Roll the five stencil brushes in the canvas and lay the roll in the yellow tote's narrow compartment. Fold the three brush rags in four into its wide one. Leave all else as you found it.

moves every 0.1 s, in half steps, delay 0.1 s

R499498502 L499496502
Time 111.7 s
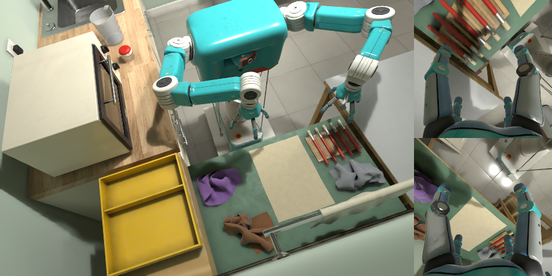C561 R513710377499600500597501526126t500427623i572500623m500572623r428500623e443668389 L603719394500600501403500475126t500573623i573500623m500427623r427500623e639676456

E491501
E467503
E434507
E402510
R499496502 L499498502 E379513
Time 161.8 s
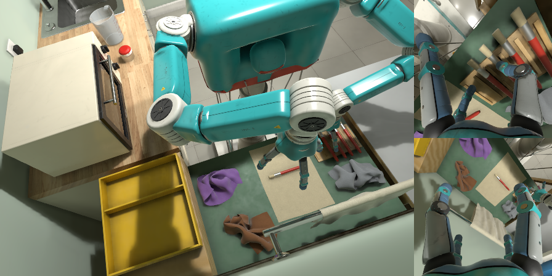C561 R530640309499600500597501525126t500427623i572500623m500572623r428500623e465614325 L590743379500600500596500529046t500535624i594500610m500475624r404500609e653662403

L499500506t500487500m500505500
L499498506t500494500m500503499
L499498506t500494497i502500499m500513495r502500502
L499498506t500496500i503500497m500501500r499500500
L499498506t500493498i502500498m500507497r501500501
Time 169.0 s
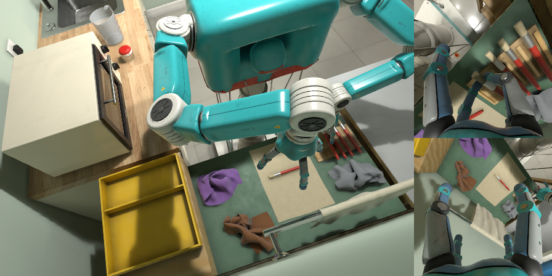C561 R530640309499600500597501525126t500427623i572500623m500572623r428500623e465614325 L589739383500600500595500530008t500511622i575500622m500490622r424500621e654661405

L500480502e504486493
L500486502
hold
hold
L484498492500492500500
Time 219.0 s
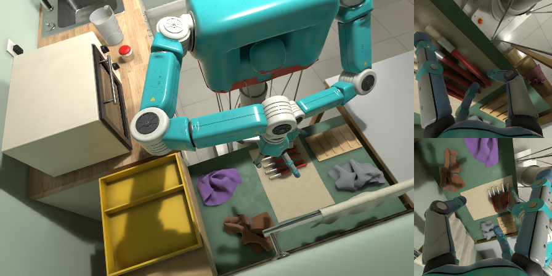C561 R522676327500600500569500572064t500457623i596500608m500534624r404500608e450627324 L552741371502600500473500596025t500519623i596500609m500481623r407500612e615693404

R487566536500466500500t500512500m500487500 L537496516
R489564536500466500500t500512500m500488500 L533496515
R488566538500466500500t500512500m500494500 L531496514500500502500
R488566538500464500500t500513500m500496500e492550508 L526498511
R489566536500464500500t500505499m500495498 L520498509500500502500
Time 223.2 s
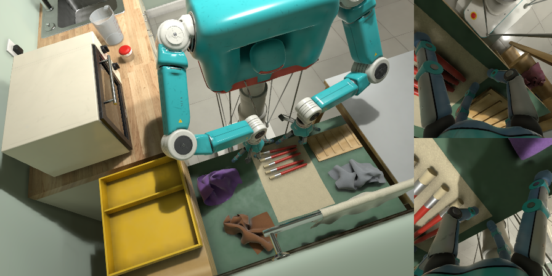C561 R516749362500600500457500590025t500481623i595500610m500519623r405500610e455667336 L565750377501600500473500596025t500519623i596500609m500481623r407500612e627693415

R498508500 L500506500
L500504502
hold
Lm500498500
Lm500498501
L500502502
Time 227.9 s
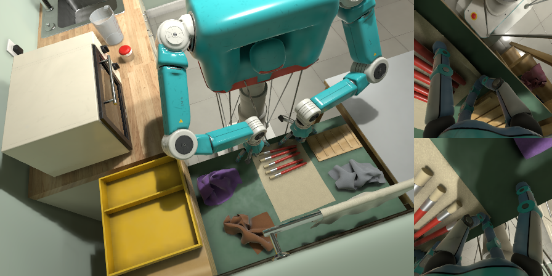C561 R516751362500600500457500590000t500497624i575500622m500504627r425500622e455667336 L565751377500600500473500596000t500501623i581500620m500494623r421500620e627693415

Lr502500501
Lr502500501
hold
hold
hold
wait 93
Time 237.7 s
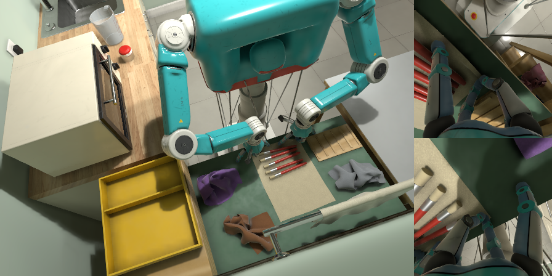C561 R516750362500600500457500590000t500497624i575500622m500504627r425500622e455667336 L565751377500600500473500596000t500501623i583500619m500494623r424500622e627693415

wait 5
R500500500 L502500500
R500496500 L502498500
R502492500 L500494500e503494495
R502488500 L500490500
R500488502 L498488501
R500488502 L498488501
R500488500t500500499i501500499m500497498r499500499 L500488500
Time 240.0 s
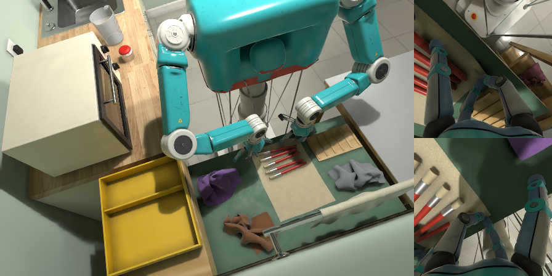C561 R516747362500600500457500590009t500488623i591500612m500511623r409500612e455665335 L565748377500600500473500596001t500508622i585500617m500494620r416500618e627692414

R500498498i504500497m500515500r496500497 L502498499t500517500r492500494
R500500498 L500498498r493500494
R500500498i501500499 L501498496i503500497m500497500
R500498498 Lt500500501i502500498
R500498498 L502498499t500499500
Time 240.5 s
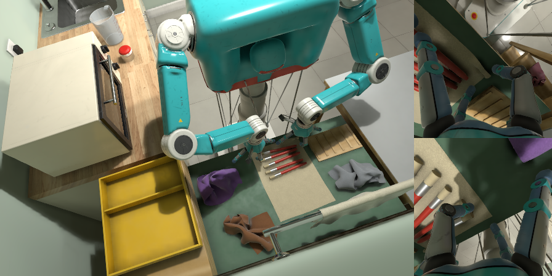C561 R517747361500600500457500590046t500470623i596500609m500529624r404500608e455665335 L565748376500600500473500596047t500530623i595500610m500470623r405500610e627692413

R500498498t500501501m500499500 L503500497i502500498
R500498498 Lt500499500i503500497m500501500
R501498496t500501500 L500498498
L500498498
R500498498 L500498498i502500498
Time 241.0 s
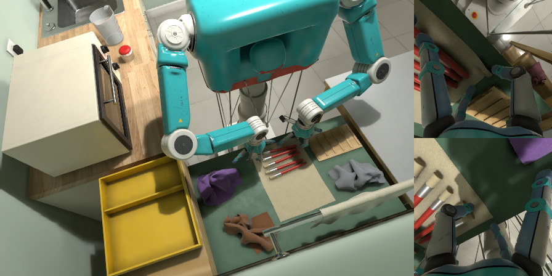C561 R517747360500600500457500590044t500471623i596500609m500529624r404500608e455665335 L566748375500600500473500596045t500529623i594500610m500471623r406500610e628692413

hold
L500498500
R498498500
Li502500498
hold
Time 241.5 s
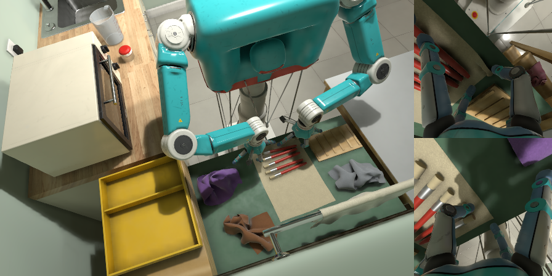C561 R517748359500600500457500590044t500471623i596500609m500529624r404500608e455665335 L566748375500600500473500596045t500529623i593500611m500471623r406500610e628691413

hold
R502502500 L500500500i502500498
R502506500 L500502498
R500508500 L499504498
R498508500 L499506498i502500498
R500508500 L499508498
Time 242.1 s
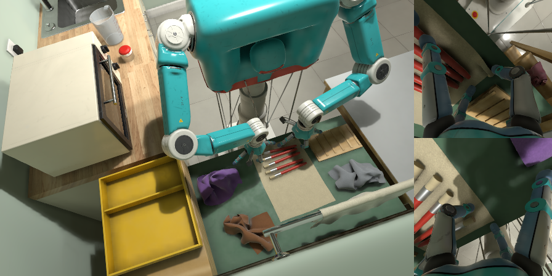C561 R517750359500600500457500590044t500471623i596500609m500529624r404500608e456666336 L566750374500600500473500596045t500529623i592500612m500471623r406500610e627692413

R500508498 L498506500i502500498
R500506498 L498504500
R500504500 L500504498
R500502500 L500502500
hold
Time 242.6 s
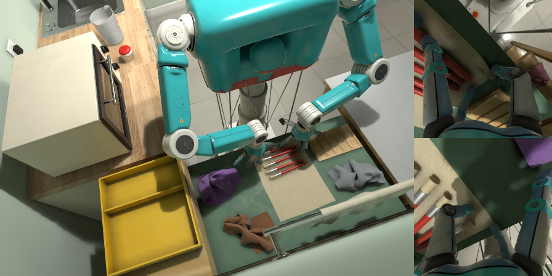C561 R517751359500600500456500590044t500471623i596500609m500528623r404500608e456666336 L565751374500600500473500596044t500529623i590500614m500472623r406500610e626692412

hold
R500502500 Lt500499500
R500504500 Lm500499501
hold
Rm500501500
Rt500500501
hold
Rt500503501m500497501 Lt500495500i506500495m500503501
Rt500511500m500489500 Lt500488500m500511501
Lt500496499m500505499r499500499
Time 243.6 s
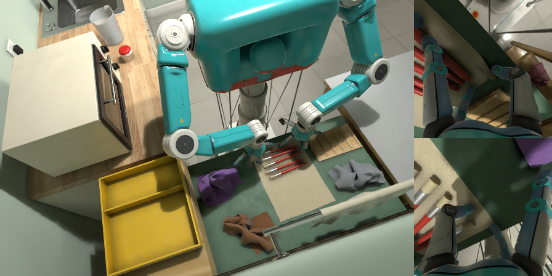C561 R517751359500600500456500590040t500474623i596500609m500527623r404500608e456666336 L565751373500600500473500596038t500525623i593500611m500474623r405500610e626692412

Rt500502499m500498499 Lt500493497i500500499m500512496r501500501
Rt500505498i498500502m500493498r502500502 Lt500492496i495500504m500514494r504500504
Rt500508497i495500504m500489496r505500504 Lr506500505
Rm500489496 Li495500504m500508498r507500505
Ri495500504r505500504 L500498500t500498500i495500504
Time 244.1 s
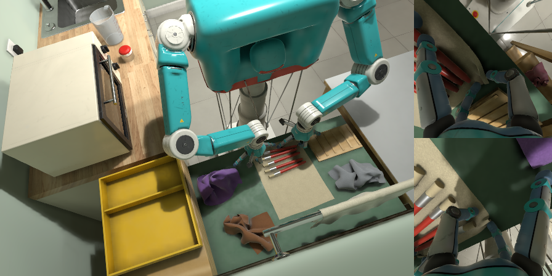C561 R517752359500600500457500590018t500485621i594500611m500515621r406500611e456667336 L565751374500600500473500596013t500514620i591500613m500488619r410500614e626692413

Rt500503499i495500504m500495498r505500504 Lt500498500i495500504r504500503
Rt500502500i495500504r505500504 Lt500499501i494500504m500500501r506500504
Ri494500504m500498500r506500504 Lt500501501i496500503m500497502r505500503
Rt500502500i494500504r506500504 Lt500502502i500500499r501500500
Rt500502499i495500503m500498500r506500503 Lt500501501i501500499r499500499
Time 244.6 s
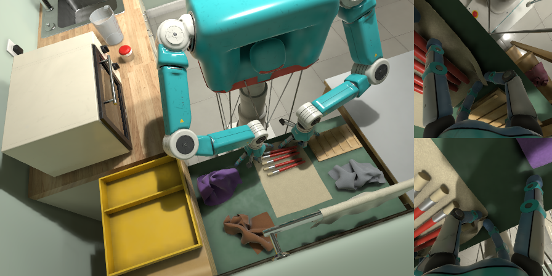C561 R517752359500600500457500590006t500489620i585500617m500509618r415500617e456667336 L566751373500600500473500596011t500514621i586500617m500489620r414500616e626692412

Rt500502500i495500503m500499501r506500503 Li504500497r501500500
Rt500500501m500501502 Lr502500501
Rt500498502i498500501m500503503 Lr502500501
Ri501500499m500504502r499500499 Li505500496m500500501r501500501
Rt500498502i504500497m500503502r495500498
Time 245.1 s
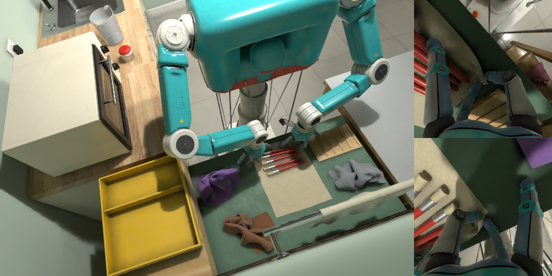C561 R517752359500600500457500590006t500490620i581500620m500509620r420500620e456667336 L565751373500600500473500596012t500513621i587500616m500488620r413500616e626692412

Ri506500496r493500496
Rt500498502i507500496m500503502r493500496
Ri506500496r494500495
Ri505500496r492500494
Ri504500497 Lt500501501i505500496m500499501r499500499
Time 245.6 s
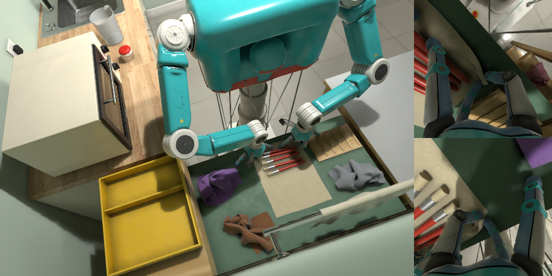C561 R517752359500600500457500590007t500491621i589500615m500511621r414500617e456667336 L565751373500600500473500596012t500514621i587500616m500488621r413500616e626692412

Rt500501500m500498499 Lt500498500m500502499
Rt500505498i499500501m500491496r498500498 Lt500495498i502500498m500507497r503500502
Rt500510494i495500503m500485491r502500502 Lt500493497i499500500m500509495r506500503
Ri495500504m500486492r505500504 Lt500493497m500510495
Ri494500504m500488493r505500504 Lt500499500i499500500m500502500r506500503
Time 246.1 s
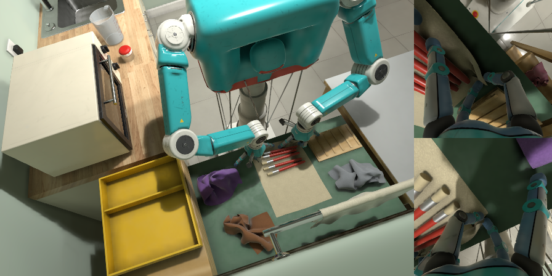C561 R517752359500600500457500590000t500493620i589500614m500507619r408500613e456667336 L566751373500600500473500596002t500509620i585500617m500493619r414500616e626692412

Rt500508496i494500504r505500504 Lr506500503
Ri495500503r504500503 Lt500499500m500502500r505500503
Ri495500503r503500502 Li503500498m500502500
Ri496500502 Lt500497499m500504498
Ri496500502 Lt500495498m500506497r505500503
Rt500509495i497500502m500487492r501500501 Lt500494497i503500498m500508495
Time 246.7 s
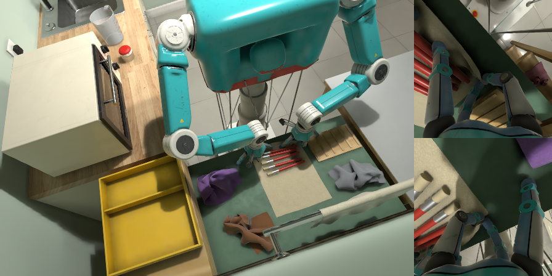C561 R517752359500600500457500590000t500494621i580500620m500507620r415500618e456667336 L566751373501600500473500596000t500508620i582500619m500495619r416500617e626692412

Ri497500502r502500501 Lt500493496m500510494
Ri497500501r501500501 Lt500491495m500512493
R500496502i499500500 L500496502r506500503
R500494502r498500498 L500492502
R500490500i499500500 L500490500t500492496m500510494
R500486500i498500501 L500488500t500496498m500505497r504500502
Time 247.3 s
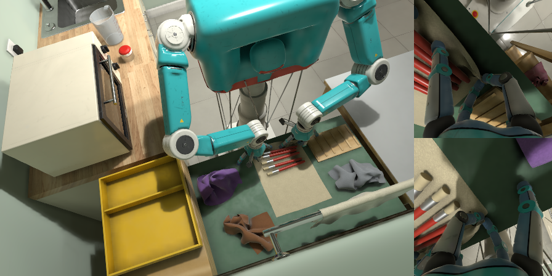C561 R517751359500600500457500590000t500494621i578500621m500507620r418500619e456666336 L566750374500600500473500596000t500508621i582500619m500495620r419500619e627692412

R500484500 L500486500t500498499m500502499r503500502
R500484500 L500486500
R500486500 L500488502i503500498m500503499r502500501
R500490500 L500490502t500497499
R500492502 Lm500504498r502500501
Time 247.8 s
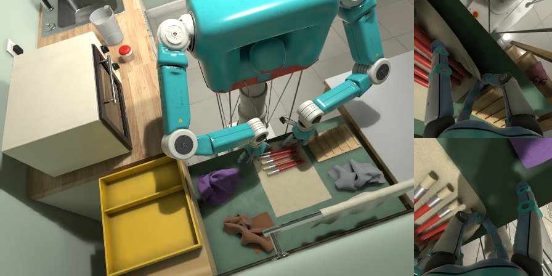C561 R517748359500600500457500590000t500494621i575500622m500507620r420500620e456665335 L566747373500600500473500596000t500508621i583500619m500494620r423500621e627691412

Lm500505498
Lt500496498i502500499m500505497
Lt500495498m500506497
hold
Lt500494497m500507496
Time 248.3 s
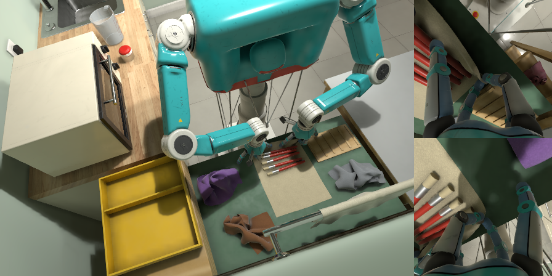C561 R517748359500600500457500590000t500494621i575500622m500507620r420500620e456664335 L566747373500600500473500596000t500507622i585500618m500494621r424500622e627691412

hold
Lm500508496
Lt500494496m500509495
Lt500493496
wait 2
Lm500510494
Lt500492496
R500494500 L500492500
R499486498 L502486499t500492495m500511493
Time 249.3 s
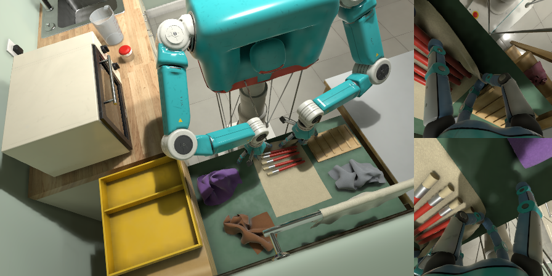C561 R517747359500600500457500590000t500494621i575500622m500507620r420500620e456664335 L566747373500600500473500596000t500507622i585500618m500494621r424500622e627691412

R497480495 L503482497t500491495
R500478494 L503480495m500512493
R501480490 L506480491
R501482488 L505482489t500491494m500513492
R501484488 L504484485t500490494
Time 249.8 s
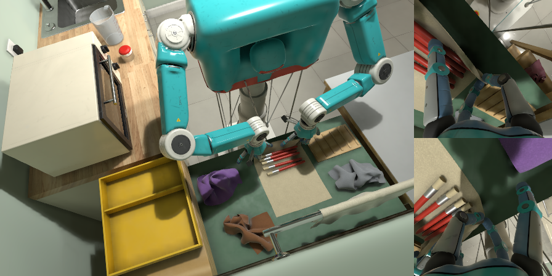C561 R517743356500600500457500590000t500494621i575500622m500507620r420500620e455661333 L567742371500600500473500596000t500507622i585500618m500494621r424500622e628690410

R502486486 L504486483
R504488483 L507488481m500514491
R505492481 L507490481
R504494483 L506494483t500489494
R504494485 L504496483t500489493m500515490
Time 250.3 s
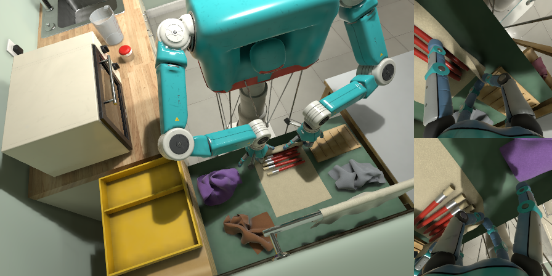C561 R518740351500600500457500590000t500494621i575500622m500507620r420500620e455658332 L569740366500600500473500596000t500507622i585500618m500494621r424500622e628688407

R502496490 L503496488
hold
L500498500
hold
hold
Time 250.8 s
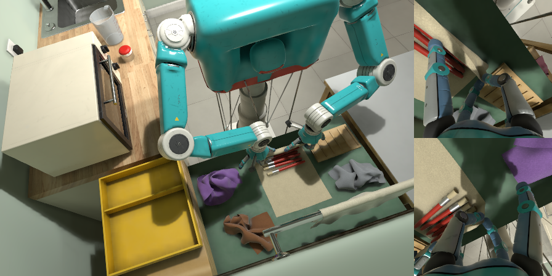C561 R518740350500600500457500590000t500494621i575500622m500507620r420500620e455658332 L569740364500600500473500596000t500507622i585500618m500494621r424500622e628688406

hold
hold
hold
hold
hold
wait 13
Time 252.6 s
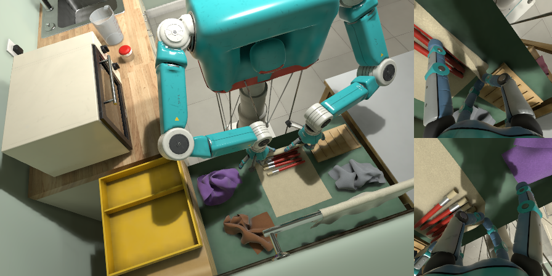C561 R518740350500600500457500590000t500494621i575500622m500507620r419500620e455658332 L569740364500600500473500596000t500507622i585500618m500494621r424500622e628688406

hold
hold
hold
hold
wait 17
R501498494 L501496496
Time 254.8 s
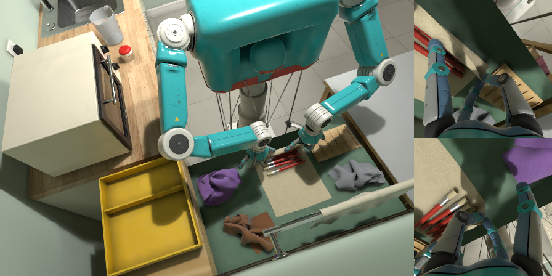C561 R518740350500600500457500590000t500494621i575500622m500507620r419500620e455658332 L569740364500600500473500596000t500507622i585500618m500494621r424500622e628688406

R503498488 L502498490
R503498486 L503498486
R504498485 L504498485
R504496483 L505498481
R505496481 L505498481
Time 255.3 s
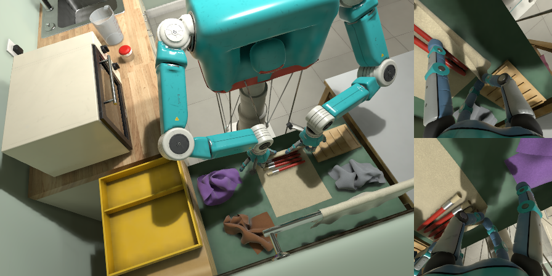C561 R519740346500600500457500590000t500494621i575500622m500507620r419500620e455657331 L570740361500600500473500596000t500507622i585500618m500494621r424500622e628687404

R505498479 L505498481
R507498481 L505496481
R504498483 L505496481
R504498485 L504498483
R503498486 L503498486
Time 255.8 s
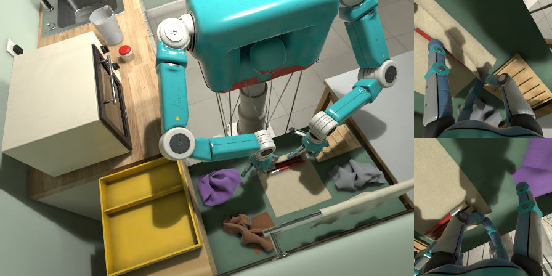C561 R521740341500600500457500590000t500494621i575500622m500507620r419500620e456656331 L571740355500600500473500596000t500507622i585500618m500494621r424500622e627686401

R503498488 L503498488
hold
hold
hold
hold
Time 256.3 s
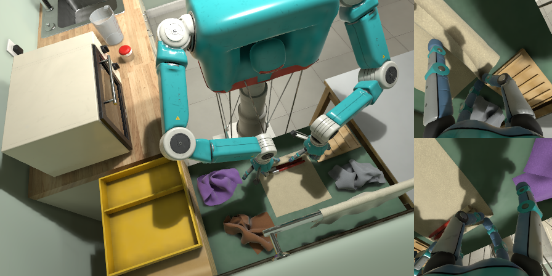C561 R521740339500600500457500590000t500494621i575500622m500507620r419500620e456656331 L572740353500600500473500596000t500507622i585500618m500494621r424500622e627685400

hold
hold
hold
hold
hold
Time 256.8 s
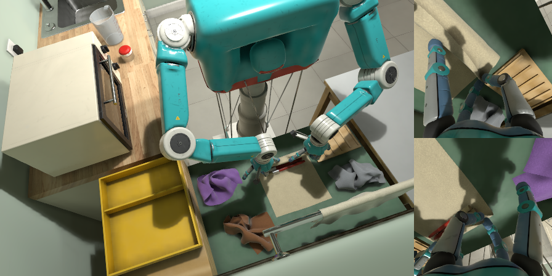C561 R521740339500600500457500590000t500494621i575500622m500507620r419500620e456656331 L572740353500600500473500596000t500507622i585500618m500494621r424500622e627685400

hold
hold
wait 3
R501498494 L501498496e503494495
R503498488500502500500 L502500492
R505500487500504498500 L502500490
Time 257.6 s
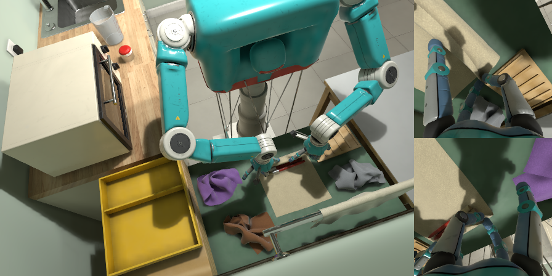C561 R521741338500600500457500590000t500494621i575500622m500507620r418500620e457656331 L572740352500600500473500596000t500507622i585500618m500494621r424500622e627684399

R505502487 L502502490
R503504486500504500500 L503504488
R504506485500506500500 L503506488
R503508486500506500500 L502506490
R501508488498506500500 L502508492
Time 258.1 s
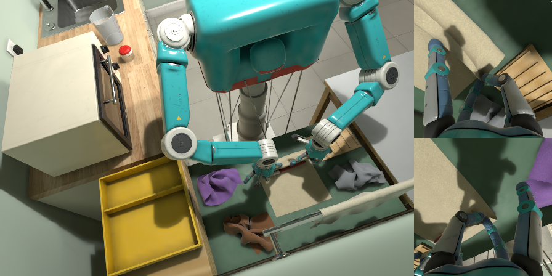C561 R523742334500600501461499592000t500494621i575500622m500507620r418500620e458657331 L573742349500600500473500596000t500507622i585500618m500494621r424500622e626684398

R502510490498504500500 L502512492
R502514492500504500500 L501514494
R501516496500506500500 L501514496
R500514498 L502514499
R500514500500502500500 L500512502
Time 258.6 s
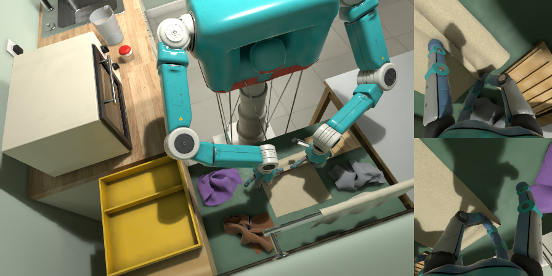C561 R523747331500600500465500594000t500494621i575500622m500507620r418500619e459659332 L573746347500600500473500596000t500507622i585500618m500494621r424500622e624685398

R500512502 L499512504
R499510504 L499510506
R499508506 L499506506
L499504506
hold
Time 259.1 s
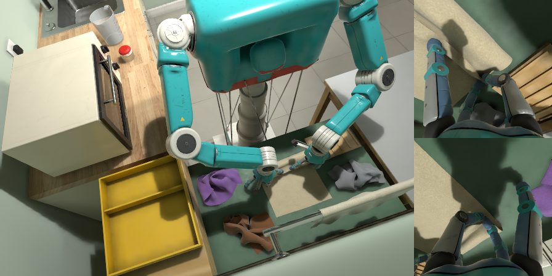C561 R523750332501600500466500594000t500494621i575500622m500507620r416500618e459661333 L573749348500600500473500596000t500507622i586500617m500494621r424500622e624686399

R500502502
hold
hold
hold
hold
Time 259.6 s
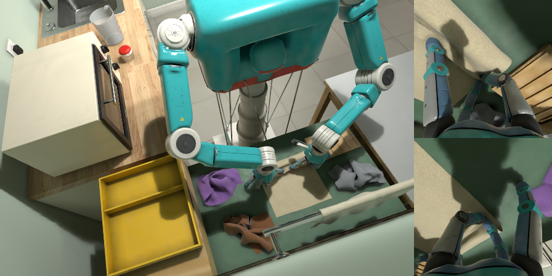C561 R523750332501600501466500594000t500494621i575500622m500507620r416500618e459661333 L573749348499600500473500596000t500507622i587500616m500494621r424500622e624686399

hold
hold
hold
hold
hold
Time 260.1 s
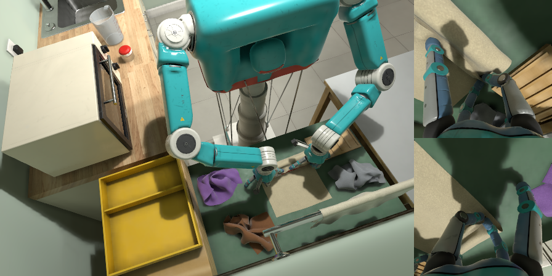C561 R523750332501600501466500594000t500494621i575500622m500507620r416500618e459661333 L573749348499600500473500596000t500507622i587500616m500495621r424500622e624686399

hold
hold
hold
hold
Rt500507496i502500499m500489494r498500498 Lt500491494i499500501m500513492r499500499
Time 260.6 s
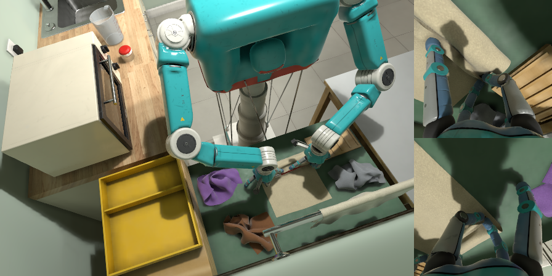C561 R523750332501600501466500594000t500494621i575500622m500507620r416500618e460661333 L573749348500600500473500596000t500507622i587500616m500495621r424500622e624686399

Rt500500499i510500495m500497498r496500497 Lt500499498i503500498m500503497r491500495
Rt500492502i515500491m500507502r492500494 Lt500507500i504500497m500492501r485500491
Rt500489502i514500491m500511503 Lt500510501i509500493m500488502r483500489
Rt500489503i510500493m500512504r492500494 Lt500511502i508500493m500486503r487500491
Rt500494501i509500493m500508502 Lt500506501m500491502r492500494
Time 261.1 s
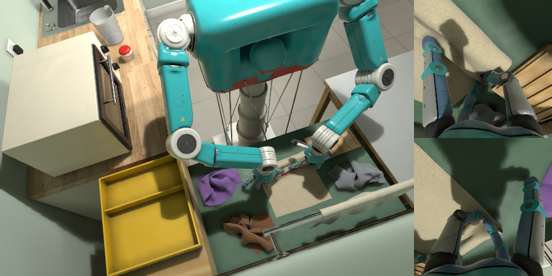C561 R523750332500600500466500594017t500484623i590500614m500515622r411500615e460661333 L573750348500600500473500596017t500516622i593500612m500486622r408500612e624686399

Rm500503501 Lt500502501m500496501
Rr497500497
Rr497500497 Lr499500499
hold
Li503500497
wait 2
